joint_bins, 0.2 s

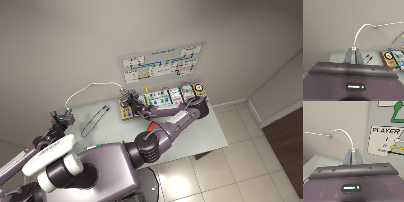R joints 69 77 -116 122 34 -30 -111, 545 -238 1088, 93 19 -32, 20 -98 0, 11. L joints 53 61 -84 124 0 -46 -103, 546 117 1090, 82 -28 -49, -32 -95 0, 11. Torso joints 874. Base. Camera -55 -167 2067, 41 -19 -89, -42 -91 0

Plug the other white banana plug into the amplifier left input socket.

128 125 129 127 127 125 128 1 128 129 128 126 127 132 129 0 128 101 96 119
